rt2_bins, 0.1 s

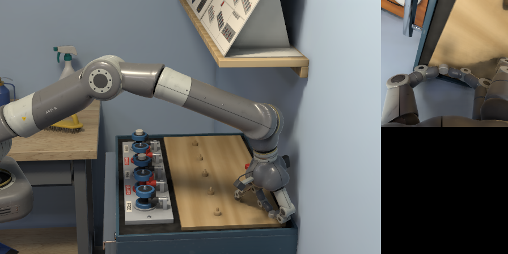R 705 -412 19, 22 4 -97, -4 100 3, 19, tips 0 -24 158, 30 119 161, 0 18 160, -30 114 166. Base. Camera -168 -1582 799, 44 83 -35, 89 -46 2

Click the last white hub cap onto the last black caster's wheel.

0 128 128 128 128 128 128 249 128 128 128 128 126 129 128 127 128 128 126 130 128 128 128
